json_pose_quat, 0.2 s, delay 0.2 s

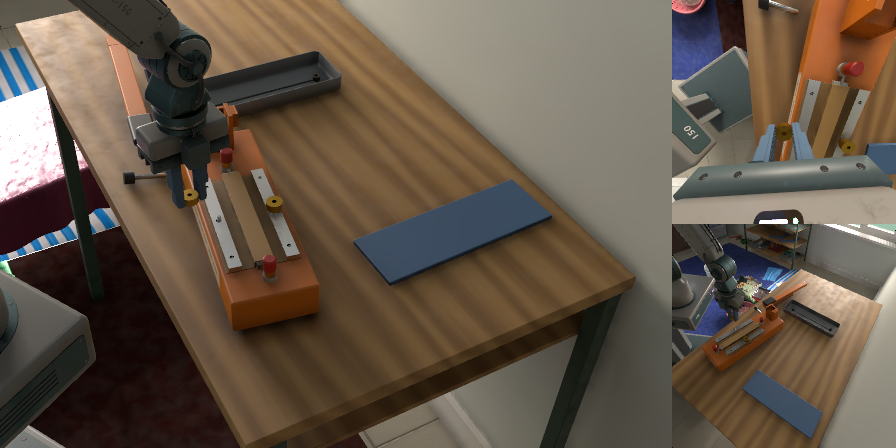R 378 -134 109, 1 0 -100, 91 -42 1, 22. Base. Camera -327 -757 909, 64 36 -68, 52 -86 4
{"arm": {"position": [0.378, -0.134, 0.109], "rotation": [0.004, 0.841, 0.541, 0.002], "gripper": 0.022}, "base": [0.000, 0.000, 0.000]}

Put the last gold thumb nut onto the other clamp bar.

{"arm": {"position": [0.389, -0.171, 0.116], "rotation": [0.004, 0.703, 0.711, 0.001], "gripper": 0.000}}
